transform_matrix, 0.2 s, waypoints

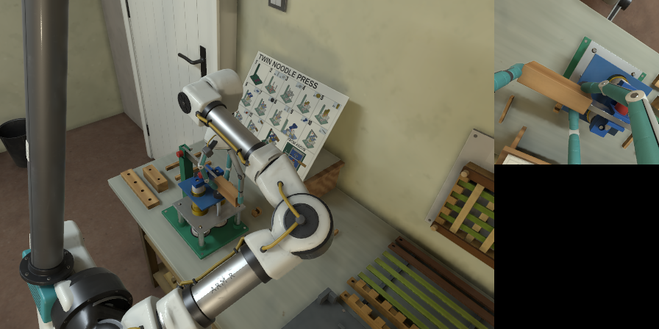R 521 55 246, 0 1 -100, 0 100 1, 64, tips 0 -82 197, 17 4 202, -15 4 202. Base. Camera 91 -538 929, 51 58 -64, 77 -63 4
matrix: -1.000 0.000 -0.003 0.521 0.000 1.000 0.010 0.055 0.003 0.010 -1.000 0.246; gripper: 0.064; thumb: 0.000 -0.082 0.197; index: 0.017 0.004 0.202; middle: -0.015 0.004 0.202
base: 0.000 0.000 0.000

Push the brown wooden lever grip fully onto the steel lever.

matrix: -1.000 -0.002 -0.003 0.520 -0.003 1.000 0.018 0.064 0.003 0.018 -1.000 0.246; gripper: 0.079; thumb: 0.000 -0.079 0.201; index: 0.032 0.013 0.203; middle: -0.031 0.013 0.203
